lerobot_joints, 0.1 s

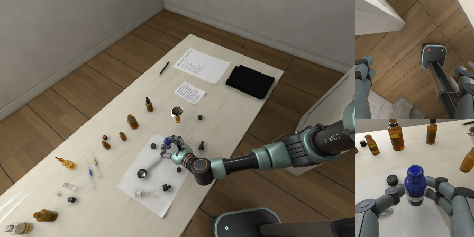R joints -13 11 90 126 55 -4, 445 -476 37, 49 -74 -47, -83 -55 0, 26, tips 0 -21 144, 12 21 146, -12 23 146. L joints -2 147 113 -36 69 -77, 411 362 502, 0 0 -100, 0 -100 0, 126, tips 0 75 145, 12 -74 147, -12 -74 147. Torso joints 910. Camera 410 -144 761, -3 -53 -85, -99 13 -5
{"right_j1.pos": -13.2, "right_j2.pos": 11.1, "right_j3.pos": 90.5, "right_j4.pos": 126.5, "right_j5.pos": 54.5, "right_j6.pos": -3.8, "right_grip.pos": 20, "right_thumb_x.pos": 0.0, "right_thumb_y.pos": -20.8, "right_thumb_z.pos": 143.9, "right_index_x.pos": 11.5, "right_index_y.pos": 21.0, "right_index_z.pos": 145.6, "right_middle_x.pos": -11.5, "right_middle_y.pos": 22.8, "right_middle_z.pos": 146.0, "left_j1.pos": -1.9, "left_j2.pos": 146.6, "left_j3.pos": 112.7, "left_j4.pos": -35.9, "left_j5.pos": 69.3, "left_j6.pos": -76.9, "left_grip.pos": 100, "left_thumb_x.pos": 0.0, "left_thumb_y.pos": 75.2, "left_thumb_z.pos": 145.4, "left_index_x.pos": 11.5, "left_index_y.pos": -74.1, "left_index_z.pos": 146.5, "left_middle_x.pos": -11.5, "left_middle_y.pos": -74.1, "left_middle_z.pos": 146.5, "t1.pos": 909.7}

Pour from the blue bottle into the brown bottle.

{"right_j1.pos": -14.2, "right_j2.pos": 11.9, "right_j3.pos": 94.1, "right_j4.pos": 128.6, "right_j5.pos": 56.8, "right_j6.pos": -6.6, "right_grip.pos": 9, "right_thumb_x.pos": 0.0, "right_thumb_y.pos": -1.9, "right_thumb_z.pos": 136.8, "right_index_x.pos": 11.5, "right_index_y.pos": 6.5, "right_index_z.pos": 140.8, "right_middle_x.pos": -11.5, "right_middle_y.pos": 5.6, "right_middle_z.pos": 140.2, "left_j1.pos": -1.8, "left_j2.pos": 146.5, "left_j3.pos": 112.7, "left_j4.pos": -36.0, "left_j5.pos": 69.4, "left_j6.pos": -76.9, "left_grip.pos": 100, "left_thumb_x.pos": 0.0, "left_thumb_y.pos": 75.2, "left_thumb_z.pos": 145.4, "left_index_x.pos": 11.5, "left_index_y.pos": -74.1, "left_index_z.pos": 146.5, "left_middle_x.pos": -11.5, "left_middle_y.pos": -74.1, "left_middle_z.pos": 146.5, "t1.pos": 909.7}
